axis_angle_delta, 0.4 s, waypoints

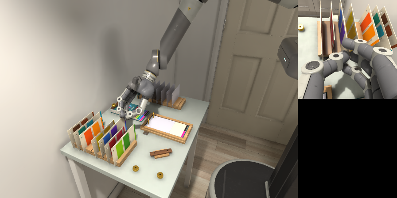R 707 301 113, 30 66 -69, 95 -25 17, 0, tips 0 -7 174, 30 -2 173, 0 11 178, -30 -2 173. Base. Camera 369 869 599, 32 -79 -53, -93 -37 -1

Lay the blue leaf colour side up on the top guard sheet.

position: -0.2 -1.2 4.4; rotation: 0.74 0.33 -0.59 4.3; thumb: 0.0 1.6 -0.9; index: 0.0 0.0 0.0; middle: 0.0 -1.8 -0.7; ring: 0.0 -0.1 0.0
base: 0.0 0.0 0.0
